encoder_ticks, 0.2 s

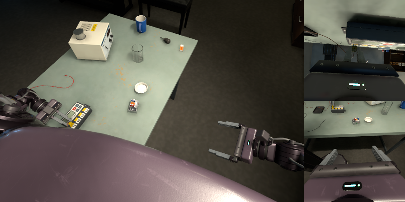R joints 57 80 -99 116 -19 25 -147, 359 -149 974, 12 83 -54, 99 -9 8, 110. L joints 22 68 -106 36 45 93 52, 212 510 856, -6 -86 -51, 100 -7 0, 15. Torso joints 850. Base. Camera 114 25 1544, 46 18 -87, 37 -93 0
2700,2956,918,3370,1832,2327,376,110,2299,2818,846,2457,2561,3109,2644,15,850,0,0,2048

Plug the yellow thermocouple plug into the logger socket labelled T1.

2701,2955,919,3370,1831,2326,377,110,2291,2802,853,2437,2546,3109,2631,0,850,0,0,2048
